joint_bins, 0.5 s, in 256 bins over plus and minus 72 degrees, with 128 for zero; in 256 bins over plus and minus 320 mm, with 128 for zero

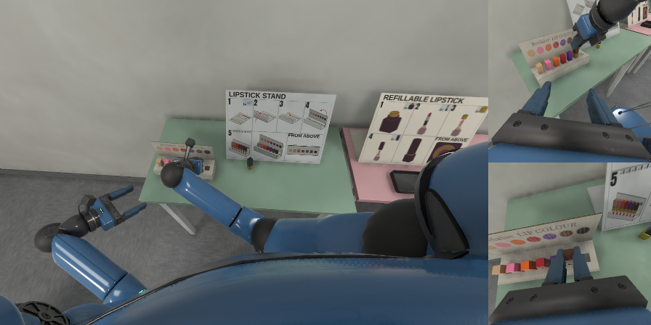R joints -45 19 86 -37 -85 -120, 553 62 101, 63 -23 -74, -34 -94 1, 18. L joints 43 -3 107 66 -104 87, 438 282 128, 50 -74 -45, -86 -48 -18, 69. Torso joints 737. Base. Camera 96 -16 797, 50 -13 -86, -24 -97 0

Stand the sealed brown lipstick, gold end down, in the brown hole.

128 127 120 127 135 134 30 128 128 128 128 128 128 187 128 128 128 128
